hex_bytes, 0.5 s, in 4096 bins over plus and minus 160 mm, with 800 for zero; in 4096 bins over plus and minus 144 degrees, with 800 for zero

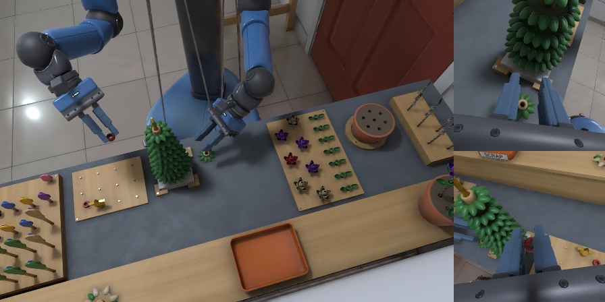R -283 653 362, 56 60 -57, -71 0 -70, 16. L -80 798 415, -67 60 -43, -54 -1 84, 28. Base. Camera 883, -2 90 44, 100 2 0

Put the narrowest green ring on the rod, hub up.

C944ED77A8078027FCFFF70C7F0890800800800B4A800800800
